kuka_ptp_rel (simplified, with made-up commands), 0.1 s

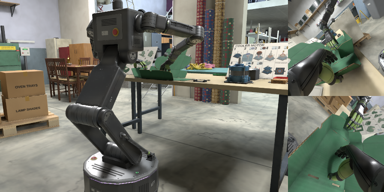R joints 76 42 -100 95 95 -40 -31, 465 -103 799, 1 -4 -100, 23 97 -4, 70, tips 15 5 125, 21 89 126, 4 90 125, -12 90 122, -28 91 108. L joints 50 38 -53 68 118 -75 -85, 497 150 829, -2 -38 -93, 8 92 -38, 56, tips 15 -11 124, 21 -82 125, 4 -82 125, -12 -82 122, -27 -85 109. Torso joints 396. Base. Camera -1125 -916 968, 83 53 -18, 54 -84 -1

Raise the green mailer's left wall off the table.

R: GRIP(72.7)
L: PTP_REL {A1 0.39, A2 0.36, A3 0.08, A4 1.32, A5 1.54, A6 0.42, A7 1.00}
L: GRIP(44.9)
